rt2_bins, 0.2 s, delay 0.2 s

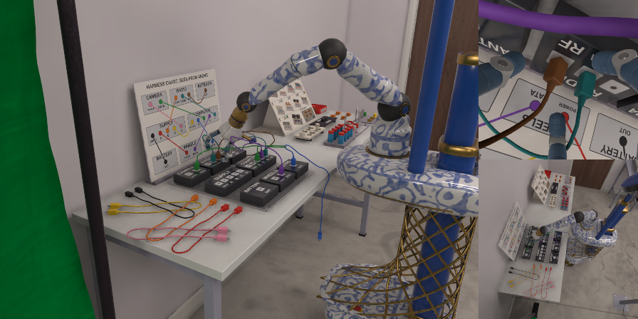R 630 270 872, 52 -7 -85, 9 100 -3, 71, tips 0 -40 147, 35 21 146, -43 23 146. Base. Camera -192 1474 1375, 49 -80 -34, -85 -52 0

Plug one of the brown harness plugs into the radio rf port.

0 128 128 142 130 143 128 133 128 128 128 124 126 128 130 127 129 128 128 128
